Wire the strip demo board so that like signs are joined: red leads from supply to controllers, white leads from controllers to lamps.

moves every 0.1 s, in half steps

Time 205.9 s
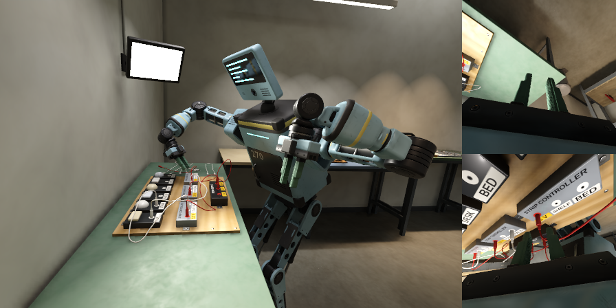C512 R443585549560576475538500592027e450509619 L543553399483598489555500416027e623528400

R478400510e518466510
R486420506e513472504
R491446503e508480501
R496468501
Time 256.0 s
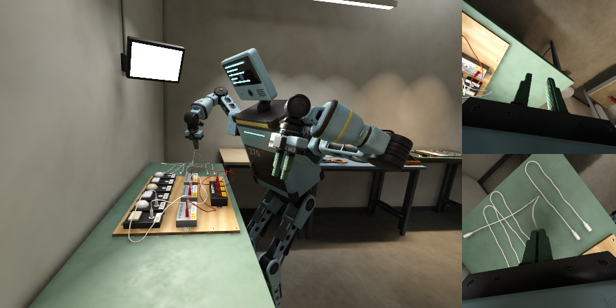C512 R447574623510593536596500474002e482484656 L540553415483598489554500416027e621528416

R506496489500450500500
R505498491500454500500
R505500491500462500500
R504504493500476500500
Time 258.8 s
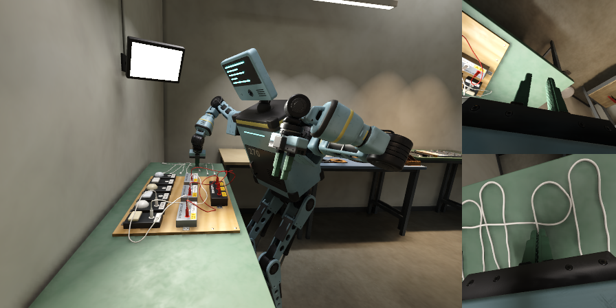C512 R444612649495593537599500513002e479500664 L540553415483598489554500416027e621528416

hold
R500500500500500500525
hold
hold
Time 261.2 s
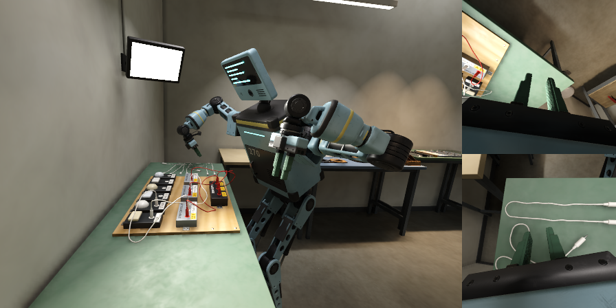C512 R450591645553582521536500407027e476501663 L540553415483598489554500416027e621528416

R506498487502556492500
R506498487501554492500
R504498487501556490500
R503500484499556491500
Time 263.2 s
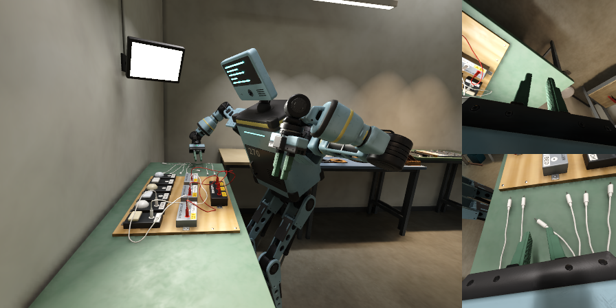C512 R449598633523564427405500470027e492509674 L540553415483598489554500416027e621528416

hold
hold
R500490500500496500500
R500482500500490500500e507506504
R497480497500480500500e503514505
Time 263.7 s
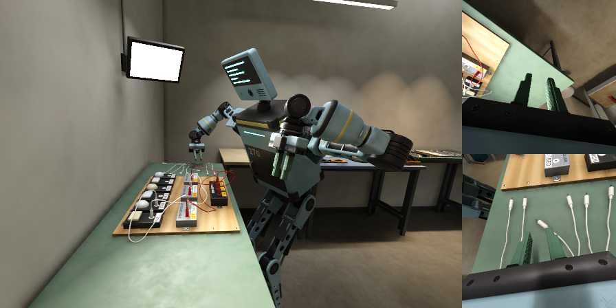C512 R449597633525564427405500468027e492509674 L540553415483598489554500416027e621528416

R492480491500470500500e485524501
R483486486500460500500
R476494482500450500500
R476502482500450500500
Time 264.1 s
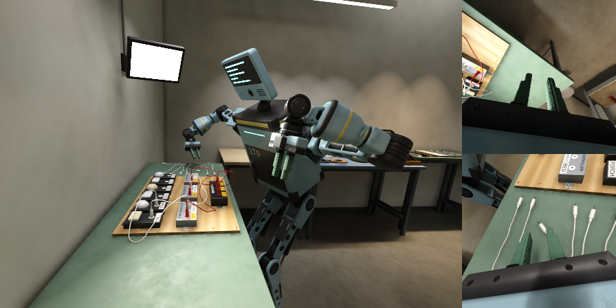C512 R445593631545564438419500441027e486517674 L540553415483598489554500416027e621528416

R478506484502454501500
R483512488502462501500
R488518492500470500500
R495520496500482500500
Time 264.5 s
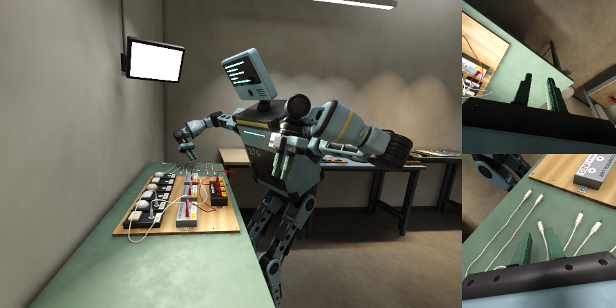C512 R441595628561565454440500420027e476527670 L540553415483598489554500416027e621528416

R499518497500492500500
R500510500
hold
hold
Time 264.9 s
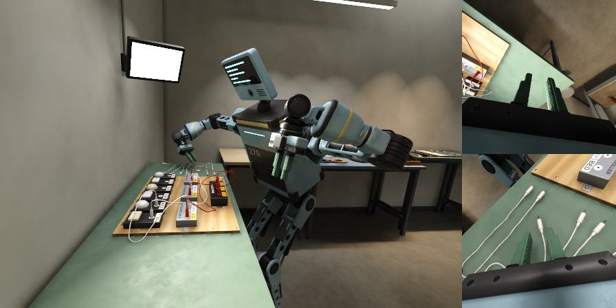C512 R441598628562565456443500418027e475530669 L540553415483598489554500416027e621528416

hold
R508504494500498500500
R519510487
R532522479500494500500
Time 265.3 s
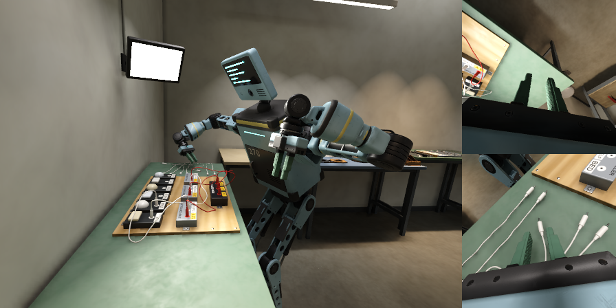C512 R444599626563565457444500417027e475529670 L540553415483598489554500416027e621528416

R540534473501492498500
R536542474500492500500
R530546478500494500500
R522544484
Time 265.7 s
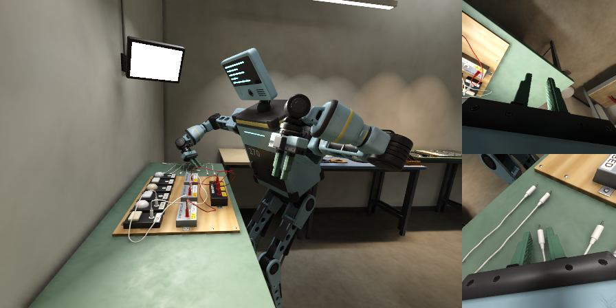C512 R451608621566564461448500414027e475530669 L540553415483598489554500416027e621528416

R511536491
R505524497
R503516499
R500510500
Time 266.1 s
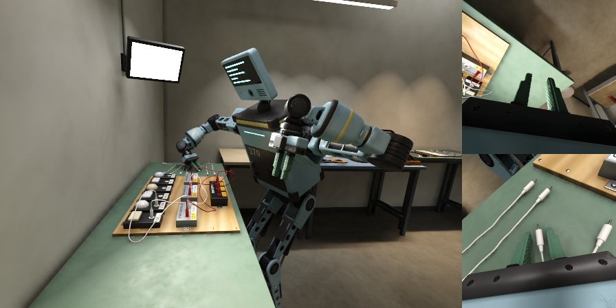C512 R453612620566564460448500414027e474532669 L540553415483598489554500416027e621528416

hold
hold
R500506500
R500504500
hold
R500502500
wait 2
R497500501
hold
R495500503
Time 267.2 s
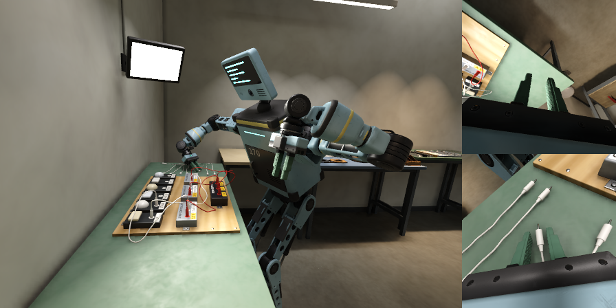C512 R452612620566564460448500414027e474532669 L540553415483598489554500416027e621528416

R495502503
hold
R497502501500500500500
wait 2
R497502501500500500473
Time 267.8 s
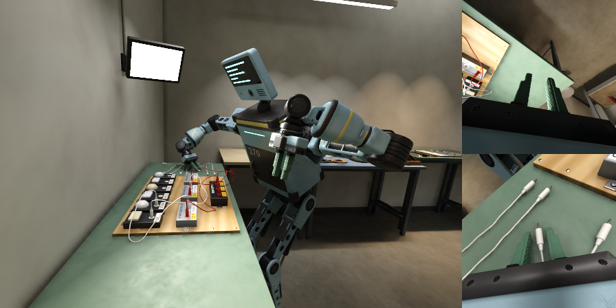C512 R452612620566564460448500414027e473533669 L540553415483598489554500416027e621528416

hold
hold
hold
hold
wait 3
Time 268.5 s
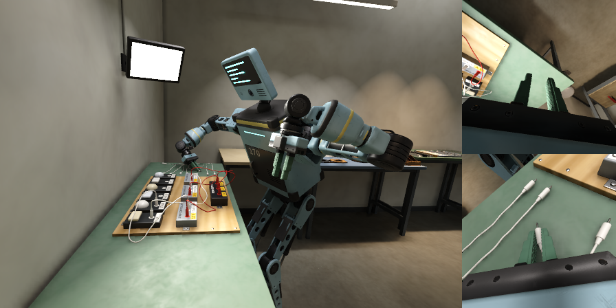C512 R452612621566564460449500414011e473533668 L540553415483598489554500416027e621528416

R500492500
R501476498501500503500
R501450498501496503500
R501430498503490505500
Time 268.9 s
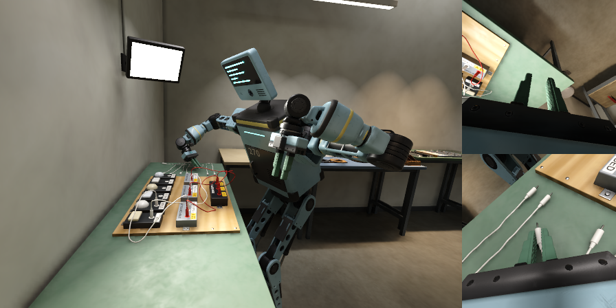C512 R452607620566565462449500414011e475530669 L540553415483598489554500416027e621528416

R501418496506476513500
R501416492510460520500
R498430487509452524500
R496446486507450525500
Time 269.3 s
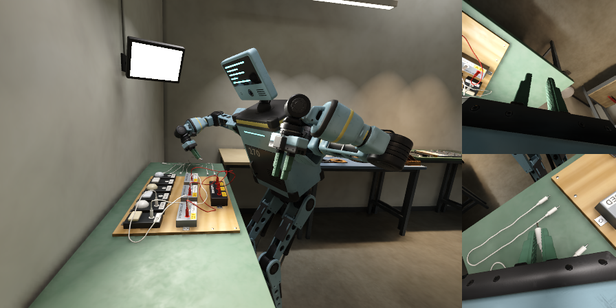C512 R452589618562577486478500403011e477525671 L540553415483598489554500416027e621528416

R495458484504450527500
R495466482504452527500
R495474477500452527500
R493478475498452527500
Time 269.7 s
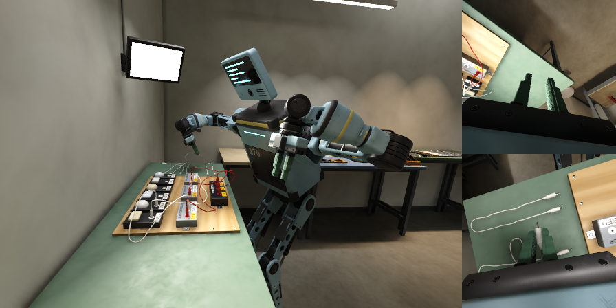C512 R450582615549587505509500400012e475527669 L540553415483598489554500416027e621528416

R492480472496452526500
R492484472492452525500
R491486470488450525500
R491488468488452525500
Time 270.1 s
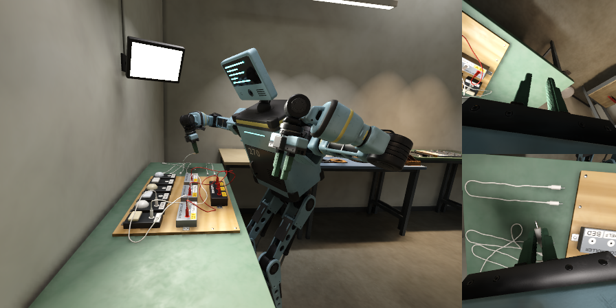C512 R448578608524596514549500413011e473529668 L540553415483598489554500416027e621528416

R492490466486452523500
R493492464483452520500
R493494462481452519500
R493494462479452519500
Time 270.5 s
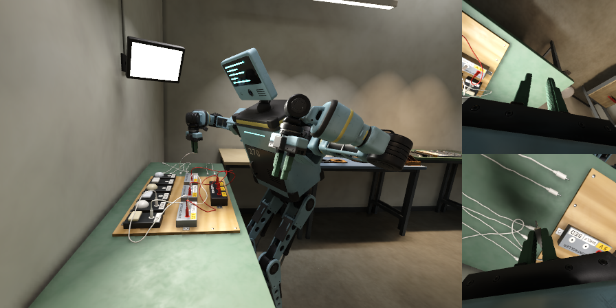C512 R447577600505600506577501436011e473529668 L540553415483598489554500416027e621528416

R494494460478452516500
R494494460476452515500
R496496459475450513500
R498498460474450509500
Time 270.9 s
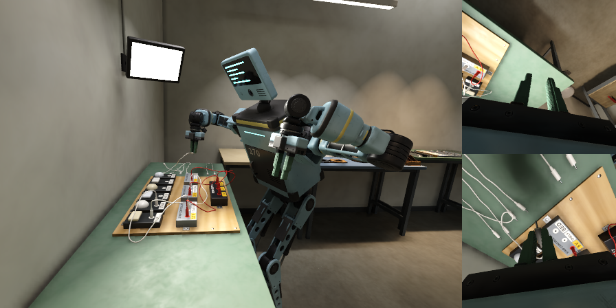C512 R446576592495599491593501463011e476525670 L540553415483598489554500416027e621528416

R500500460473452506500e516494509
R500500460471452505500e516498509
R502502461472450504500e511494506
R503506463473450500500
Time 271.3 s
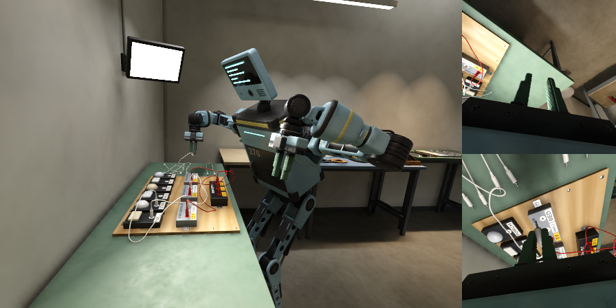C512 R446576583501594467600500503011e478524671 L540553415483598489554500416027e621528416

R503506463474452496500
R505510464472452495500
R507516466473450493500
R508520469476450490500
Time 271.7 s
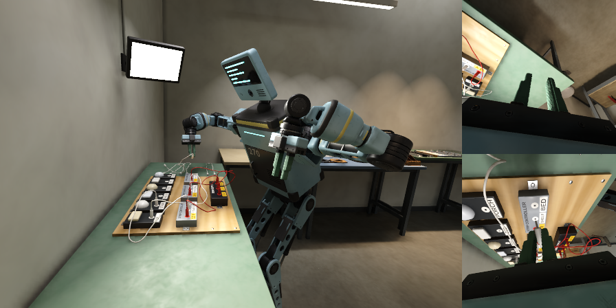C512 R447578576517587453594500534011e475527670 L540553415483598489554500416027e621528416

R509528473478454489500
R507536479480460489500
R504546487486474491500
R503552490493486496500
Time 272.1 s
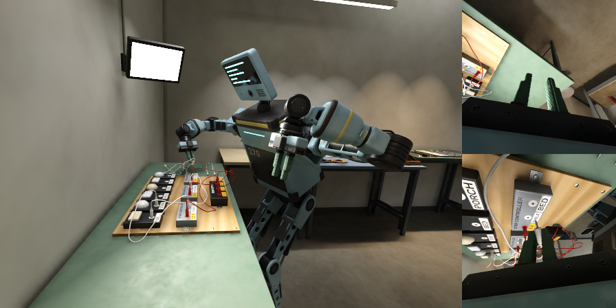C512 R449587571538577449580500560011e468536665 L540553415483598489554500416027e621528416

R501542496
R501528498
R500514500
hold
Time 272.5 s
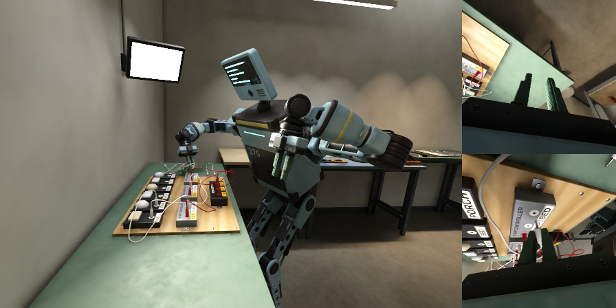C512 R449592571539577449579500561011e467538664 L540553415483598489554500416027e621528416

hold
hold
hold
hold
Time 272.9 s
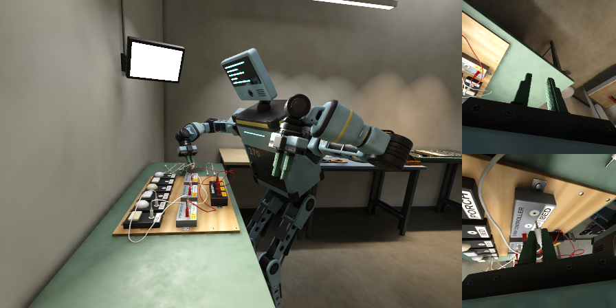C512 R449592571539577449579500561011e467538664 L540553415483598489554500416027e621528416

hold
hold
hold
hold
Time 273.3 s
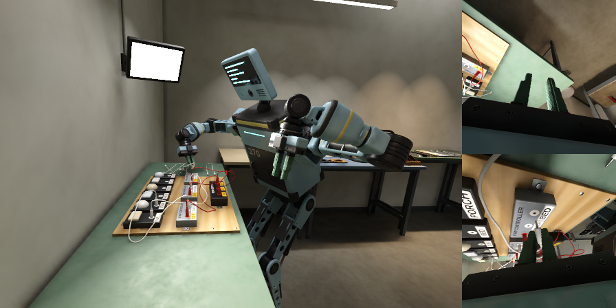C512 R449592571539577449579500561011e467538664 L540553415483598489554500416027e621528416

hold
R500488500
R500474500
R501458504504506501500
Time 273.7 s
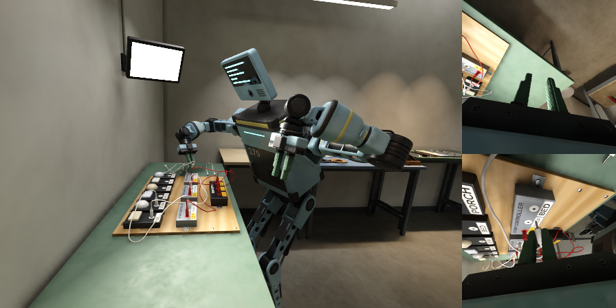C512 R449590571539577449579500561011e468537664 L540553415483598489554500416027e621528416

R499448510507512504500
R495448517512528508500
R493456523520542511500
R493468527524546512500
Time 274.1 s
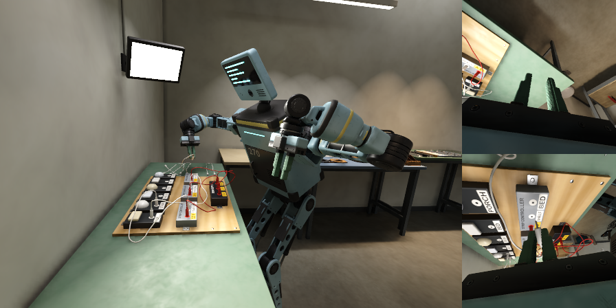C512 R448579574525584451590500544011e473530668 L540553415483598489554500416027e621528416

R492476531526548510500
R493484534527550507500
R495488536528550505500
R494492538527548502500e507496504
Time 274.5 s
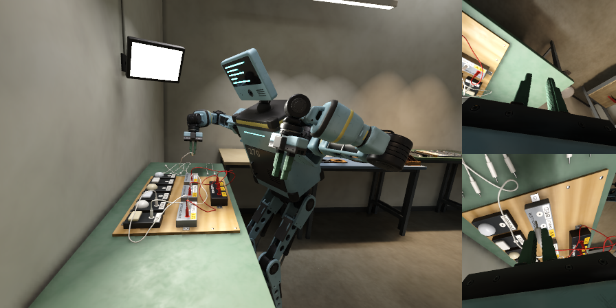C512 R446575581503593464600500510011e478524671 L540553415483598489554500416027e621528416

R496494539528548498500e496504499
R498496539528550496500e487512494
R500498540527550494500
R500498540526548491500
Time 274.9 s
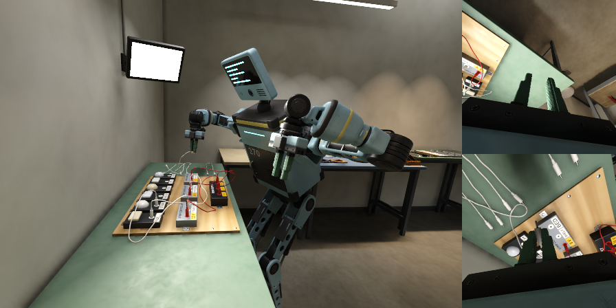C512 R446574590496599484596500474011e477525670 L540553415483598489554500416027e621528416

R504500541526548490500
R504502541525550487500
R504502541524550485500
R506504540523548482500
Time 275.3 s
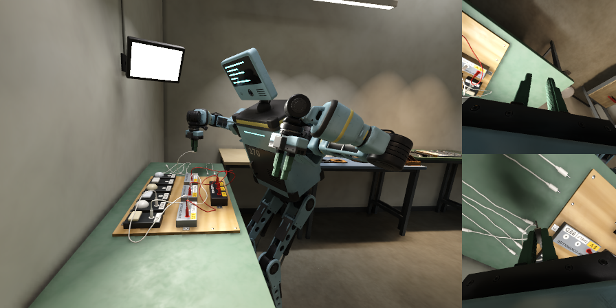C512 R446574599503600503581500441011e473528668 L540553415483598489554500416027e621528416

R507504538521548481500
R507506536519548481500
R508506534517548478500
R509508532514548475500
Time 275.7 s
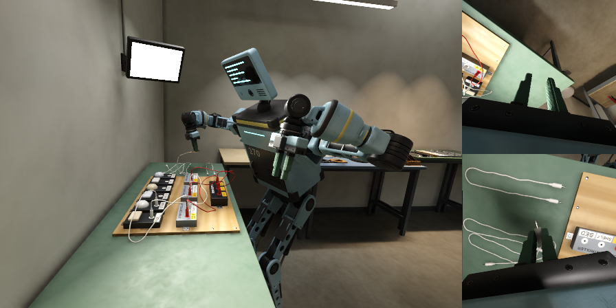C512 R448576607524596514550500414011e472530667 L540553415483598489554500416027e621528416

R509510532512548475500
R509512532510548476500
R508514528508548475500
R509518526506548475500
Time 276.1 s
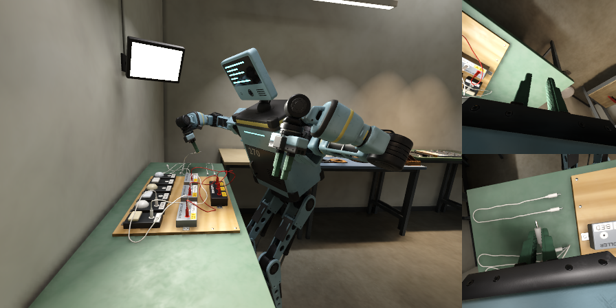C512 R450579614546588508516500401011e474528669 L540553415483598489554500416027e621528416

R507522523503548472500
R506526521500550473500
R505532518498548474500
R505540518494548473500
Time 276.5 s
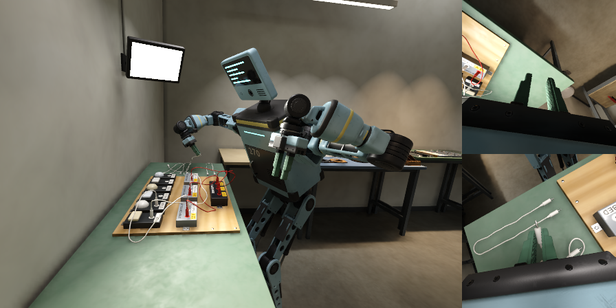C512 R451585618563577487480500402011e477525670 L540553415483598489554500416027e621528416

R503552516491548474500
R501566511493544477500
R500576506492538480500
R501576503494526487500
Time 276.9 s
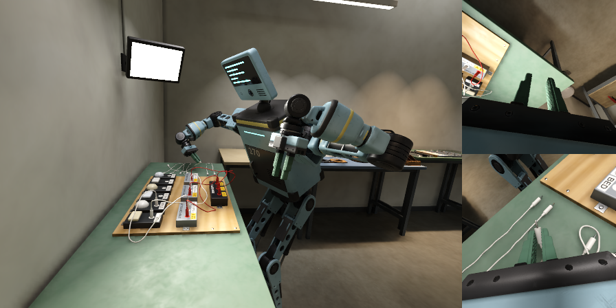C512 R452599621567564463451501413011e476526670 L540553415483598489554500416027e621528416

R499566502
R500548500500502500500
R500530500
R500514500
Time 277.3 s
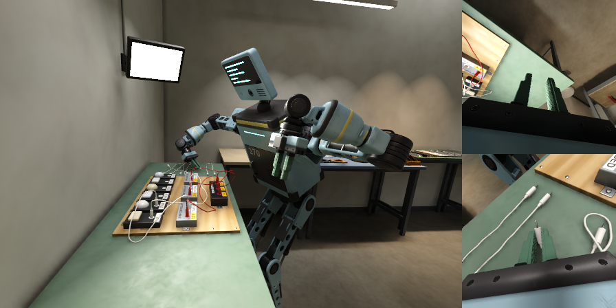C512 R452609620567563461449501414011e474531669 L540553415483598489554500416027e621528416

hold
hold
R499504502499500502509
R499510502
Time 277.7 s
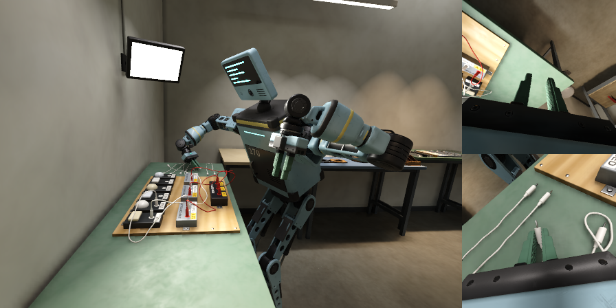C512 R452609621566564461449500414011e474531669 L540553415483598489554500416027e621528416

R500514500
R498514499
R498512499500500500509
R499512502
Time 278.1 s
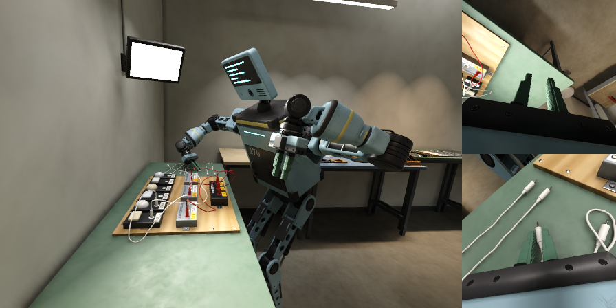C512 R452612621566564460449500414012e473532669 L540553415483598489554500416027e621528416

R499510502
hold
R500506500
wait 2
R500506500500500500490
hold
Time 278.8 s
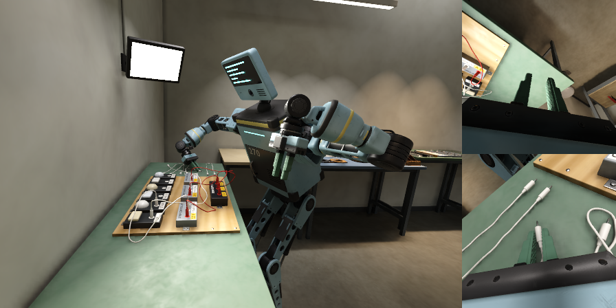C512 R452612621566563460449500414012e473533668 L540553415483598489554500416027e621528416

hold
R500506500501500503500
hold
hold
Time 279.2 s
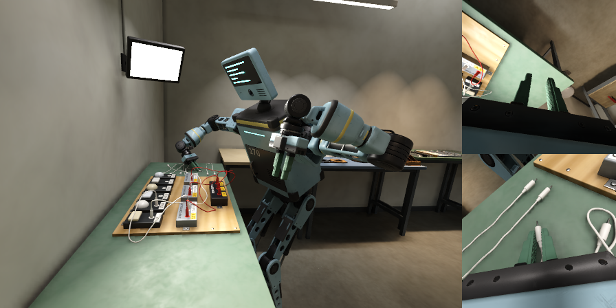C512 R452612621566564460449500414011e473533668 L540553415483598489554500416027e621528416

R500496500
R500480500
R501452498501496503500
R501430496503490505500
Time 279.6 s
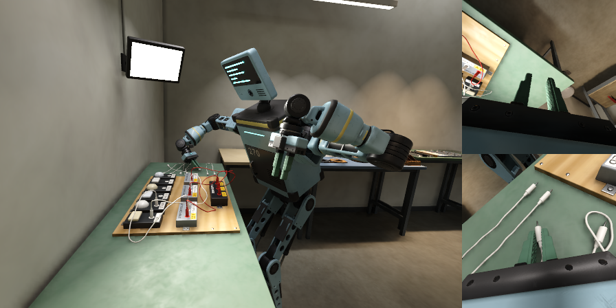C512 R452609621566564461449500414011e474530669 L540553415483598489554500416027e621528416

R502416494506474513500
R501416492508460520500e513480506
R497430489509452524500e507498504
R496444486509452526500
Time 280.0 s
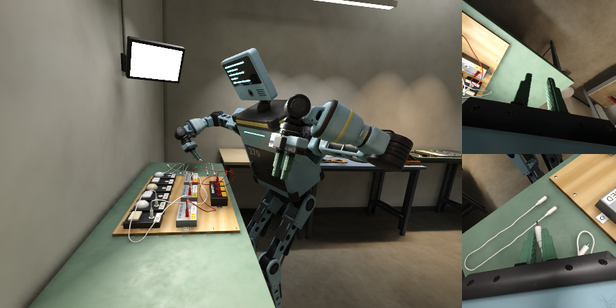C512 R452592619565573479469500405011e477525671 L540553415483598489554500416027e621528416

R495458484506452527500
R495466482502450526500
R495474477500450527500
R493478475498452527500
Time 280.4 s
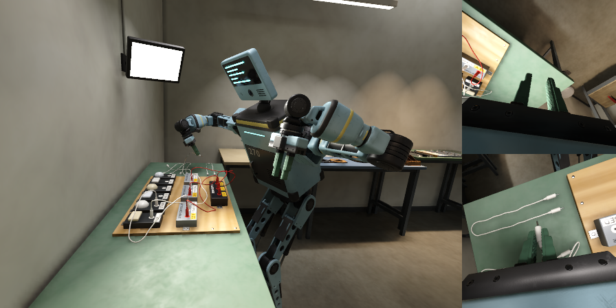C512 R450583615549587505510500401011e475527669 L540553415483598489554500416027e621528416

R492480472494452525500
R492484472492452525500
R491486470490452526500
R491488468486452525500
